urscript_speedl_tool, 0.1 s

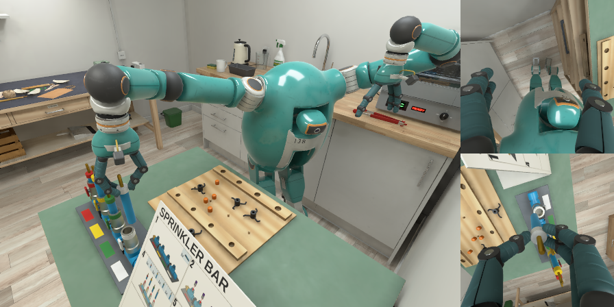R -241 370 439, -8 100 -5, -88 -9 -47, 16, tips 0 -17 145, 12 16 146, -12 16 146. L 486 304 760, 0 100 0, -94 0 -35, 126, tips 0 75 145, 12 -74 147, -12 -74 147. Base. Camera 635, 1 53 84, 100 -2 0

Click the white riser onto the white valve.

speedl(in_tool([0.017, 0.033, 0.032, -0.07, 0.03, -0.01]), a=5) # right
rq_move(254) # right
set_thumb([0.000, 0.000, 0.000]) # right
set_index([0.000, 0.000, 0.000]) # right
set_middle([0.000, 0.000, 0.000]) # right
speedl(in_tool([0.000, 0.000, 0.000, 0.00, 0.00, 0.00]), a=5) # left
rq_move(0) # left
set_thumb([0.000, 0.000, 0.000]) # left
set_index([0.000, 0.000, 0.000]) # left
set_middle([0.000, 0.000, 0.000]) # left
set_base([0.000, 0.000, 0.00])
